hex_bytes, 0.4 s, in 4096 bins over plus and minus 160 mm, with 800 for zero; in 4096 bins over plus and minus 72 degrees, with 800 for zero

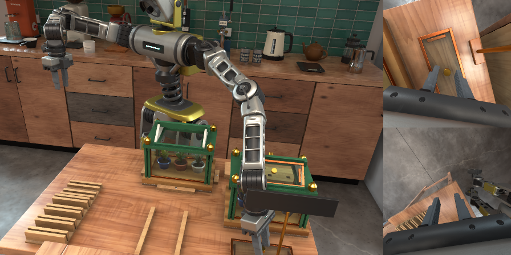R -503 454 1210, 0 100 0, 43 0 90, 32. L 233 705 645, 22 96 -17, -61 0 -79, 35. Base. Camera 735, 2 46 89, 100 -5 0

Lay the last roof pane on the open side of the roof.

800800800800800800B557F0800852800800800AE2800800800
